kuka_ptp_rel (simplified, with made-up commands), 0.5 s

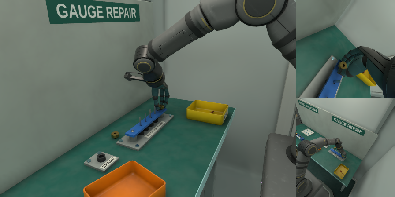R joints -13 36 -12 87 -33 66 111, 527 -76 852, 0 0 -100, -6 -100 0, 25, tips 12 20 105, 20 58 105, 5 57 106. Torso joints 461. Base. Camera 199 552 1142, 48 -80 -35, -86 -51 -3

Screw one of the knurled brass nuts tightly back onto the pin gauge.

PTP_REL {A1 14.67, A2 -14.03, A3 7.90, A4 20.66, A5 -5.71, A6 -39.52, A7 -45.84}
GRIP(31.6)
SET_thumb({thumb_x 0.2, thumb_y -2.6, thumb_z 0.0})
SET_index({index_x 0.0, index_y 1.2, index_z 0.0})
SET_middle({middle_x 0.0, middle_y 1.3, middle_z 0.0})
